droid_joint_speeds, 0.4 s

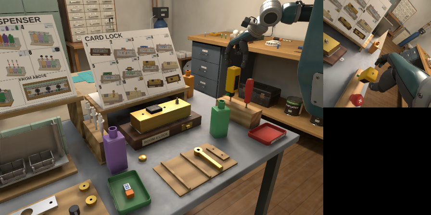R joints 80 67 -80 111 61 -64 45, 561 -249 1046, 0 0 -100, 100 6 0, 58, tips 15 10 124, 24 83 125, 6 84 125, -10 41 65, -21 39 59. Torso joints 755. Camera -85 472 1288, 78 -44 -44, -50 -87 -1

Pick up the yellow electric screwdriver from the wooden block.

[-0.17, -0.01, -0.05, -0.03, -0.17, 0.16, 0.07, 0.39, 0.000, 0.000, 0.000, 0.000, 0.000, 0.000, 0.000, 0.000, 0.000, 0.000, 0.000, 0.000, 0.000, 0.000, 0.000, 0.000]
